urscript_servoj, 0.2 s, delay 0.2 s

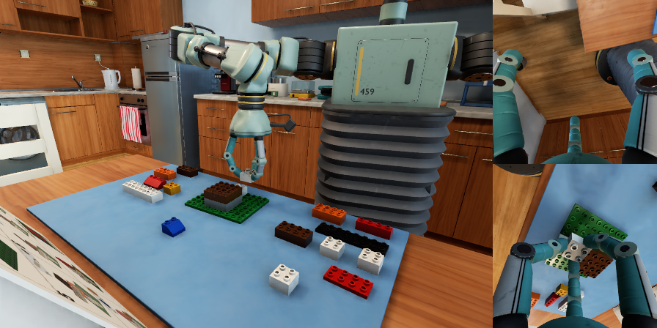R joints 105 64 -115 132 -122 91 -126, 368 -295 833, 3 0 -100, 97 -24 3, 27, tips 0 -18 144, 21 10 145, -20 10 145. L joints 112 50 -96 95 -118 124 -87, 496 301 1010, 0 0 -100, 0 -100 0, 142, tips 0 82 147, 71 -41 147, -71 -41 147. Torso joints 274. Base. Camera 945 -98 1050, -90 -32 -31, -34 94 0
servoj([1.8306, 1.1097, -2.0053, 2.3039, -2.1301, 1.5939, -2.1914]) # right
rq_move(207) # right
set_thumb([0.000, -0.018, 0.144]) # right
set_index([0.021, 0.010, 0.145]) # right
set_middle([-0.020, 0.010, 0.145]) # right
servoj([1.9581, 0.8687, -1.6738, 1.6572, -2.0583, 2.1615, -1.5255]) # left
rq_move(0) # left
set_thumb([0.000, 0.082, 0.147]) # left
set_index([0.071, -0.041, 0.147]) # left
set_middle([-0.071, -0.041, 0.147]) # left
set_torso([0.274])
set_base([0.000, 0.000, 0.0000])

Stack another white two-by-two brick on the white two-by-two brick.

servoj([1.8365, 1.2302, -2.0484, 2.3342, -2.1868, 1.5879, -2.2833]) # right
rq_move(234) # right
set_thumb([0.000, 0.001, 0.133]) # right
set_index([-0.010, -0.003, 0.125]) # right
set_middle([0.010, -0.005, 0.125]) # right
servoj([1.9573, 0.8673, -1.6750, 1.6542, -2.0588, 2.1611, -1.5272]) # left
